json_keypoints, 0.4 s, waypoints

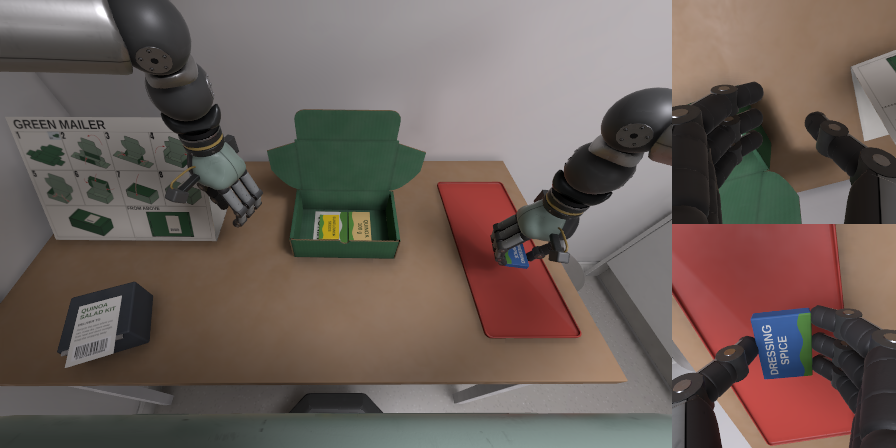R 442 -385 901, 0 0 -100, 20 98 0, 41, tips 0 -29 145, 23 28 146, 0 29 146, -23 30 146. L 489 199 995, 1 1 -100, 45 89 1, 34, tips 0 27 145, 23 -25 146, 0 -25 147, -23 -25 147. Base. Head 0 52. Camera 130 -1 1406, 61 0 -79, 0 -100 0
{"right": {"points": [442.3, -384.7, 1021.5, 435.7, -414.8, 901.6, 447.7, -355.3, 901.3], "thumb": [0.0, -29.3, 144.7], "index": [23.0, 28.3, 146.5], "middle": [0.0, 29.0, 146.3], "ring": [-23.0, 29.6, 146.3]}, "left": {"points": [488.1, 198.5, 1115.4, 501.1, 223.3, 995.7, 476.8, 175.3, 995.2], "thumb": [0.0, 26.5, 145.2], "index": [23.0, -24.9, 146.3], "middle": [0.0, -25.0, 147.0], "ring": [-23.0, -25.0, 147.0]}, "base": [0.0, 0.0, 0.000], "head": [-0.003, 0.909]}

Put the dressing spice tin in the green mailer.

{"right": {"points": [529.0, -251.2, 1038.1, 527.4, -275.3, 918.3, 530.2, -229.2, 917.8], "thumb": [0.0, -18.7, 142.0], "index": [23.0, 22.5, 145.4], "middle": [0.0, 23.8, 145.4], "ring": [-23.0, 23.8, 145.3]}, "left": {"points": [488.0, 198.9, 1115.3, 501.0, 223.6, 995.6, 476.7, 175.7, 995.1], "thumb": [0.0, 27.0, 145.3], "index": [23.0, -25.0, 146.3], "middle": [0.0, -24.9, 147.1], "ring": [-23.0, -24.1, 146.2]}, "base": [-0.1, 0.0, 0.000]}
